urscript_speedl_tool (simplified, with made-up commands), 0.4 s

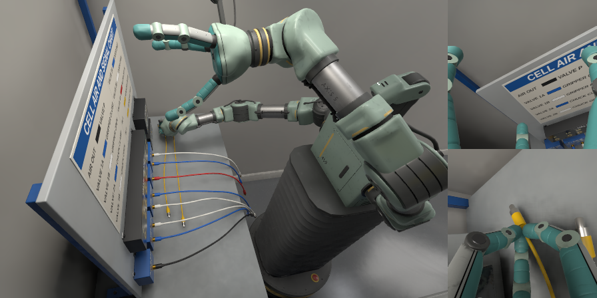R -262 853 896, -56 64 52, 48 77 -43, 1, tips 0 -9 146, 10 3 145, -5 2 147. L -89 196 354, -96 17 -20, -20 0 98, 142, tips 0 82 147, 71 -41 147, -71 -41 147. Base. Camera 1732, 6 74 67, 100 -8 0

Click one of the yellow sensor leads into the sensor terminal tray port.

right: speedl(in_tool([0.034, -0.007, -0.083, 0.01, -0.16, -0.13]), a=5)
right: rq_move(255)
right: set_thumb([0.000, 0.000, 0.000])
right: set_index([0.000, 0.000, 0.000])
right: set_middle([0.000, 0.000, 0.000])
left: speedl(in_tool([0.000, -0.001, -0.001, 0.00, 0.00, 0.00]), a=5)
left: rq_move(0)
left: set_thumb([0.000, 0.000, 0.000])
left: set_index([0.000, 0.000, 0.000])
left: set_middle([0.000, 0.000, 0.000])
set_base([0.000, 0.000, 0.000])
